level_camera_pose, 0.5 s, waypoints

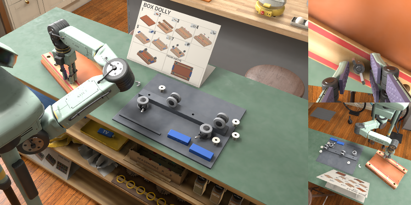R -364 946 1137, 0 100 0, 92 0 -39, 30. Base. Camera 1894, 2 69 72, 100 -2 0
R409736534500600500592500461030 B500500500

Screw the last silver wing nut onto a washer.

R418725535504600498595496469022
